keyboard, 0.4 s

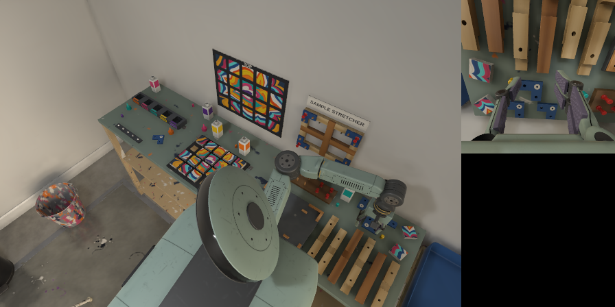R 504 1081 503, -1 100 0, -82 -1 57, 62. Base. Camera 1162, -3 77 64, 100 4 0

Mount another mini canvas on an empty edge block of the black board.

> d75 s55 e13
